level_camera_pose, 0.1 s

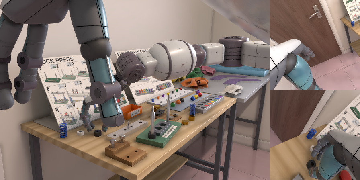R -133 352 850, -1 100 0, -97 -1 23, 32, tips 21 32 153, 33 85 154, 9 85 154. L -86 81 269, 0 100 0, 88 0 -47, 119, tips 22 14 152, 30 -130 154, 6 -130 154. Base. Camera 387, 0 24 97, 100 -2 0
R467588462499600500403499523032t500500500i500500500m500500500 L478520317500600500588500453119t500500500i500500500m500500500 B500500500

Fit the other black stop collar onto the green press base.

R467588462499600500403499523035t500498500i500501500m500501500
